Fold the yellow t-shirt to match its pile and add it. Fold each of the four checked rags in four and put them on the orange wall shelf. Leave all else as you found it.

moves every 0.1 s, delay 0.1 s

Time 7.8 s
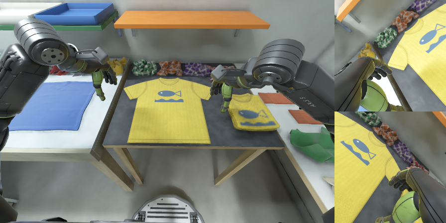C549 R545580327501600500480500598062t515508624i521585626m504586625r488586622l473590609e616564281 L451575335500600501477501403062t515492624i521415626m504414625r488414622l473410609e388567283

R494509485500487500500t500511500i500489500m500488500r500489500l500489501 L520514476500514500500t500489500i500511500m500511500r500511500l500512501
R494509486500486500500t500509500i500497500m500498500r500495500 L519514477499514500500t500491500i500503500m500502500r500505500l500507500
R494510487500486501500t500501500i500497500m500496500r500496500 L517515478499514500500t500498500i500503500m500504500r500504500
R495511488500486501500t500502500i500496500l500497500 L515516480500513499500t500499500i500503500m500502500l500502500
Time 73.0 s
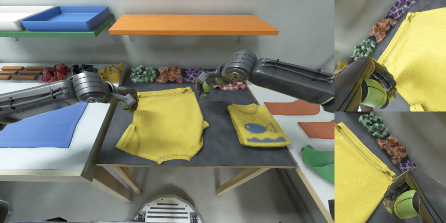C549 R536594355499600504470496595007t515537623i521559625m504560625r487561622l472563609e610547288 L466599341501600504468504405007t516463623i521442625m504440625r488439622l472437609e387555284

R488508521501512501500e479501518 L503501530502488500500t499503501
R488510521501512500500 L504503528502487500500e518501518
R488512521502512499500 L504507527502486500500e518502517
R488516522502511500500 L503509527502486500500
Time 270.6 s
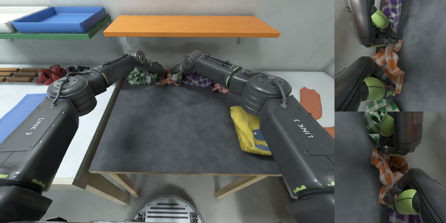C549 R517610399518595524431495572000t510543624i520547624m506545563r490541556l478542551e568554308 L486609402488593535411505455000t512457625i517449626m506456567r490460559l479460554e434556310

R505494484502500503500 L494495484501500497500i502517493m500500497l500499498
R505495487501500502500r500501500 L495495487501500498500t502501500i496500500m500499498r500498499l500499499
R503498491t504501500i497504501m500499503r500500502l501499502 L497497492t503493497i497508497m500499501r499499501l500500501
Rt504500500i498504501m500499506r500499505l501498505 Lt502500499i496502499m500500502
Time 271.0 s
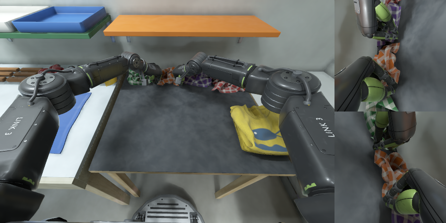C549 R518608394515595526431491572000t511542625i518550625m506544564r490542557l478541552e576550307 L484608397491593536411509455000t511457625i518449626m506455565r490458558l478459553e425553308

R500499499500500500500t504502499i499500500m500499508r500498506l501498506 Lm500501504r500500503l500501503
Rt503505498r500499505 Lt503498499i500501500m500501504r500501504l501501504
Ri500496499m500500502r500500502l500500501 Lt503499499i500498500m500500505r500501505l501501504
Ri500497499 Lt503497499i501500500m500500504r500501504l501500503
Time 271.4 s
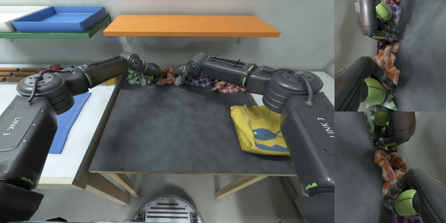C549 R518608394515595526431491572000t511542624i518551626m506544571r490541563l479539557e576550307 L484608397491593536411509455000t511459624i517449625m506457570r490459562l479461557e425553308

Rm500500499r500500499 Lt504495499i501504499m500500501r500500501l500500501
Lt503495499m500500499r500500498l500500499
Ri501497499m500500499r500500499 L500499498m500500497l500500498
Rm500500499r500500499l501500499 Li500503499r500499498
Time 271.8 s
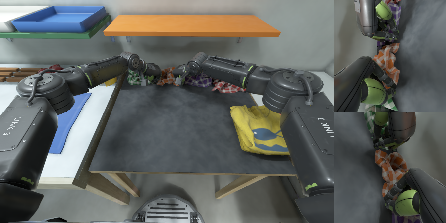C549 R518608394515595526431491572000t511542624i518551625m506544570r490541562l478540556e576550307 L484608397491593536411509455000t512458624i518450626m506456570r490460562l479461557e425553308

Rm500500499 Lt503496499i500502499
Rm500500499r500500499 Lt503497499
Rt503504498 Lt503499499i500499500m500500501r500500501l500500501
Ri500498499 Lt502500500i499496501m500500503r500501503l500500502
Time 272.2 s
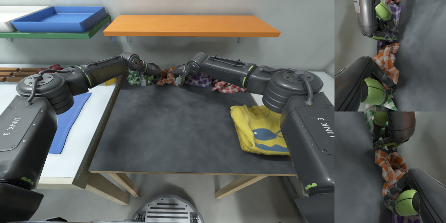C549 R518608394515595526431491572000t511542624i518550625m506544569r490541561l479540555e576550307 L484608397491593536411509455000t512460624i518451625m506456569r490459562l478460556e425553308

Lt502498499i499497501m500500504r500501503
Lt502497499i500498500l501500502
Lt503495499i501501500
Lt502495499i501503499m500500498r500500499l501500499
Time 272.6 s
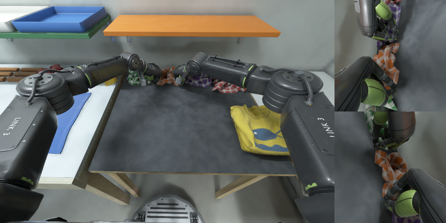C549 R518608394515595526431491572000t512541623i518551625m506544568r490541561l479540555e576550307 L484608397491593536411509455000t512459624i518449626m506457573r490460565l479461558e425553308

R501498498501500501500 L500498498500499498500m500500497r500500497l500500498
R502497498501501503500t502504499 L499497498500497496500m500500497l500500498
R503495498501502506500 L498496498499495494500m500500498r500499498l500499498
R503494497502502508500t502503499 L498494497499493491500m500500498
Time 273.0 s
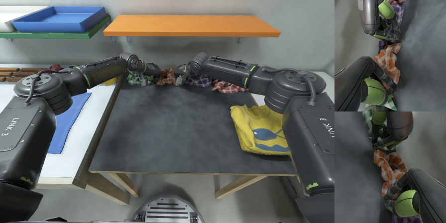C549 R519607394510596528433486573000t511541623i518551625m506544568r490541561l479540555e578550306 L484607397496594534415514450000t512458624i519449626m506456569r490459562l479460556e423554308

R504494497502502510500 L498494497499491489500r500499499
R504493497502503510500 L497494497499491489500
R504494497502503510500i501499500 L497494497499491490500
R503494497502503510500 L497494497499491490500
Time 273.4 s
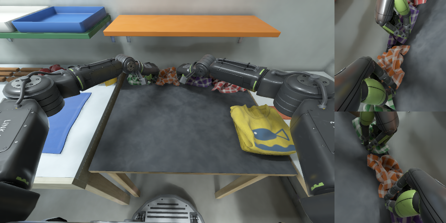C549 R520605394497595530439474575000t512541623i519551625m506544568r490541561l479540555e585552304 L483605396506594533425526439000t512458624i519449626m506456568r490459561l479460555e418553306

R504494498502503510500 L498493497499491489500i500502499
R504493498502502510500i500498499 L497494497499491489500e491495496
R503495497502502509500 L497495497499492490500
R502496497502502507500 L498496498500493492500
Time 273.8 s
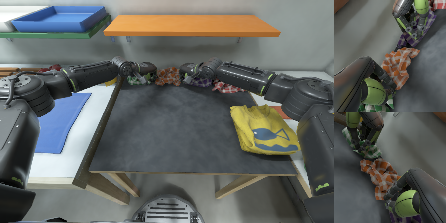C549 R521603393486593533445465576000t512541623i519551625m506544568r490541561l479540555e590554301 L482603395516593533437535431000t512458624i519448625m506456568r490459561l479460555e414551304

R502496498501501504500 L499497498500496495500
L500498498
Lt502497498
hold
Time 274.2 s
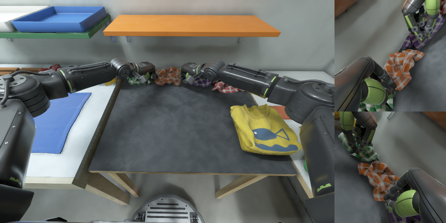C549 R521602393483593533447463576000t512541623i519551625m506544568r490541561l479540555e592555301 L482602395519592533441538428000t512458623i519448625m506456568r490459561l479460555e413551304

hold
Lt502499500i501501500m500500501
Lt501510502i500487503m499501511
Lt499528504i501469504m499494534r500500501
Lt501545502i504450499m499459553r500500502l500500501
Lt502542498i505462496m501444544r500500503l500502503
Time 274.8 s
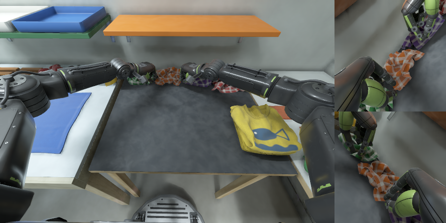C549 R521602393483593533447463576000t512541623i519551625m506544568r490541561l479540555e592555301 L482602395519592533441538428035t512484627i520418629m505449605r490459562l479460556e413551304

Lt502527496m502453521
Lt501514496i502488496m500477502r500500502l501501503
Lt500506498m500486499r500500502
Li501493498
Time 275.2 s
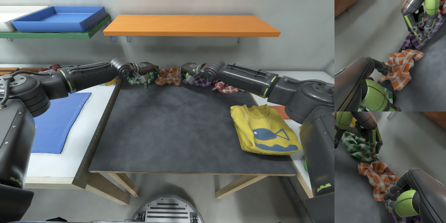C549 R521602393483593533447463576000t512541623i519551625m506544568r490541561l479540555e592555301 L482602395519592533441538428096t515511623i524399626m507402626r490459565l479461559e413551304

Lr500501501
Ri500499500 Li500497499
Rt502496501i500507502m500499505
Rt500478504i500529504m499502525r500500501 Lt501499501
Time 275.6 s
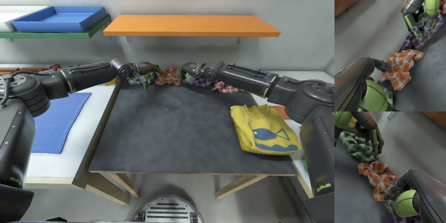C549 R521602393483593533447463576000t512541623i519551626m506544569r490541561l479540555e592555301 L482602395519592533441538428096t514513622i524394624m506394625r490460566l479461560e413551304

Rt501465504i503542502m499523548r500500502l500500501
Rt502456499i506546496m500557549r500500503l500500502
Rt502466496i505529495
Rt501478495r500500502l500500502
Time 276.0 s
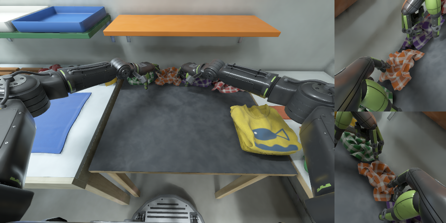C549 R521602393483593533447463576071t514502626i523597627m505579624r490541563l479540557e592555301 L482602395519592533441538428096t515512623i524394624m506394625r490460566l479461560e413551304

Rm501517499r500500502l500500502
Rt500496499
Rr500499501
Rt501500500m500502500
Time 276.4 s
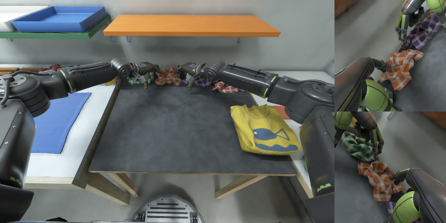C549 R521602393483593533447463576096t514487622i525606624m507606625r490541566l478540559e592555301 L482602395519592533441538428096t515512623i524394624m506394625r490460566l479461560e413551304

R498499500t501518502i499485501m500487500 L501499500500499500500t500487501i500512501m500512500
R496499504501501501500 L503499504500498499500
R495500506501502501500t500515501i499487500m500488500e490500505 L505498507500498499500t500487501i500513500m500512500
R495500507500502501500t500511500i500489500m500488500 L506499507500498499500i500511500m500512500
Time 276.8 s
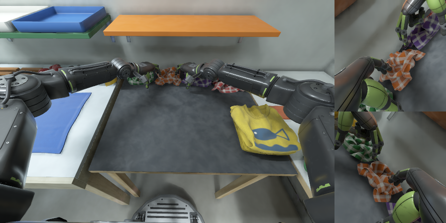C549 R520602395482592534448462576076t515503625i524592625m506594625r490540566l478540559e590555302 L483602397519592534443538427081t515502624i524406625m506405625r490460566l479461560e415552305

R495498508500502501500t500513500i500487500m500488500 L506499507501498498500i500512500m500512500
R494498507501502502500t500506500i500488500m500488500 L506498507501498498500t499498498i500512500m500512500
R494499507t500504500i500495500m500495500 L506498507500498499500t499492499i500505500m500505500
R494500507501501501500t500502500i500498500m500495500 L506499506500497499500t500489500i500505500m500505500
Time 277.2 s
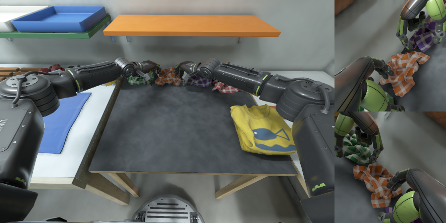C549 R518602398481592535451460578051t515514625i523578625m506580625r490540566l478540559e585555303 L485602400520592534446540426061t515495625i524420625m506419625r490460566l479461560e419553306

R495499507501502501500 L506499506501497498500t500499500i500501500m500501500
R495499506500502501500t500501500i500498500m500499500 L505499507501498498500t500497500i500505500m500505499r500500499l500500499
R495498507500502502500t500506499i500496499m500497499r500500499l500500499 L506499507500498499500t500496500i500501500m500502500r499500500l499500500
R494499507t500503500i500499500m500499500r500501500l500500501 L506498507500498499500t500495500
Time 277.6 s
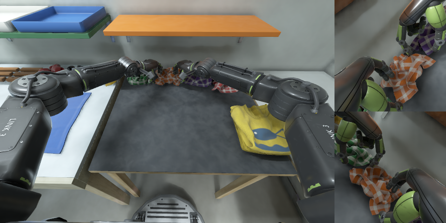C549 R515602402480591536454459579045t515516624i523576625m506577625r490540566l478540559e581556305 L488602404521591535450541424049t515487624i524424625m506423625r490460565l479461559e423554308

R494499507501502501500t500501500i500501500r500500501 L506498506501498498500t500499500r500500501l500500501
R494499507501502501500t500498500r500500501 L505499506501498498500t500495499i500503499m500503499r500500499l501500499
R496501505 L504501505500498499500t500499500i500501500m500501500r501500500l501500500
R498506501 L502506502t500499500i500499500
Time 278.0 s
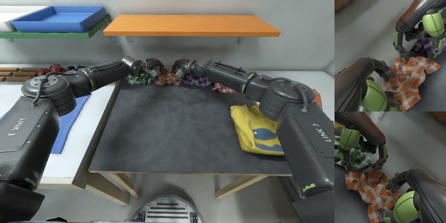C549 R513602406480591537456458579044t515517624i523576625m506576625r490540566l478540560e576558306 L490602408522591536452542423044t515483624i524425625m506424625r490460565l479461559e428556309

R500507499 L501507499m500498500r500500501
Lm500499500
hold
hold
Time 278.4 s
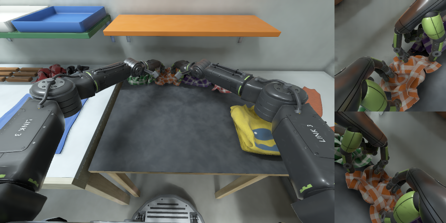C549 R513605406480591537456458579045t515517624i523577625m506576625r490540566l478540560e575559306 L490605408522591536453542422046t515484624i524423625m506423625r490460566l479461560e429557309

hold
hold
L500498497
hold
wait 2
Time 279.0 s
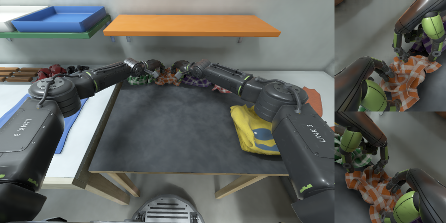C549 R513605406480591537456458579045t515517624i523577625m506576625r490540566l478540560e575559306 L490604408522591536453542422046t515484624i524423625m506423625r490460566l479461560e428557309

R499503498 L500502500
R497506499 L500505501
R497507499 L500507500
R498505499 L500506499
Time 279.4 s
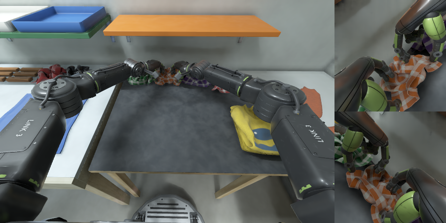C549 R512606407480591537456458579045t515517624i523577625m506576625r490540566l478540560e574560306 L490606409522591536453542422046t515484624i524423625m506423625r490460566l479461560e430559309

R500505498 L501504499
R500503498 L501503498
R500501498
hold
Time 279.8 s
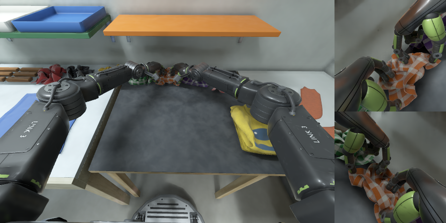C549 R512608407480591537456458579044t515517624i523577625m506576625r490540566l478540560e573561307 L490608409522591536453542422045t515483624i524423625m506423625r490460566l479461560e431560309

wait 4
L501500498
hold
Rt500498501
hold
hold
R500500493 L500499494
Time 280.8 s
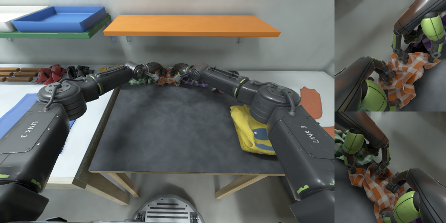C549 R512608407480591537456458579044t515518625i523577625m506576625r490540566l478540560e573561307 L490609409522591536453542422045t515483624i524423625m506423625r490460566l479461560e431560309

R501500487 L499500488e489490498
R502501482499499500500t500497500 L498500481500501500500t501502501e483486497
R502501477 L497500475499502501500
R503501474499499499500t500496500e522500493 L497500472
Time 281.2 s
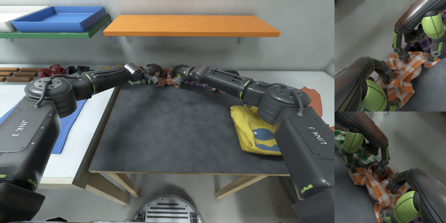C549 R512609399479591536455459579043t515519624i523577625m506577625r490540566l478540560e580561305 L489609401521591535451541423043t515481625i524423625m506423625r490460566l479461560e424555308

R504501474499499499500 L497501472499501501500t501504500
R504501475499499499500t500495500 L496501474498501500500t501504500
R505501475499498499500 L496501474498501500500t501505500
R505501476498498499500t500495500 L496501474499502501500
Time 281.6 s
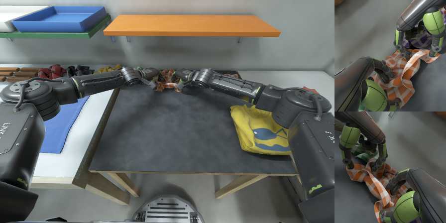C549 R514609389480592534453461579044t515517624i523577625m506577625r490540566l478540560e590562301 L488609390521592533450539423044t515482624i524423625m506423625r490460566l479461560e413557304

R505501476498498500500 L495501475499502501500t500505500
R506501476498498499500 L494501475498502501500t500505500
R507501475498498499500t501496500 L493502475498503501500
R507501476498498499500 L492502475498503501500e484494491
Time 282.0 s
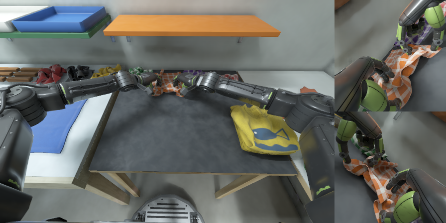C549 R517609379480593531450463579045t515516624i523577625m506577625r490540566l478540560e597562297 L485609380521593531447537424044t515482624i524423625m506423625r490460566l479461560e405557300

R508502476499497499500 L492502476498502502500e484495490
R509502476499497499500t501496501 L491502476498502502500t500505501
R509502476498498499500e515494490 L491502476498502501500t500506501
R509502476498498499500e514494490 L490502476498502501500
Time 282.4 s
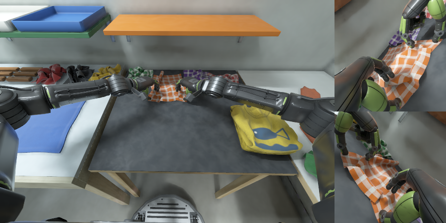C549 R520609369481594529447465577045t515517624i523577625m506577625r490540566l478540560e604561293 L482609370520594528444534425044t515482624i524423625m506423625r490460566l479461560e398556296

R510502476498498499500e515497488 L489502476498503501500
R511502476498498499500 L488502476498503501500
R511502477498498499500 L488503477498502501500t500506500
R509503481498498499500t500496500 L490503481499502501500
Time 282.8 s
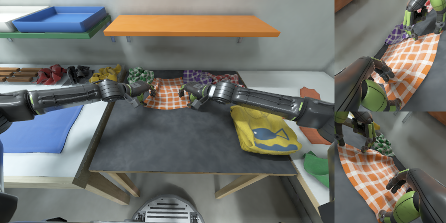C549 R524610361481595526445467577045t516517625i523577625m506577625r490540566l478540560e610560287 L477609361520595525441532426044t515482624i524423625m506423625r490460566l479461560e392555290

R507502486499498499500 L492502486499501501500
R505502493t498495500 L495502493t499507500
Rt497494500 Lt498508500
Rt497493500
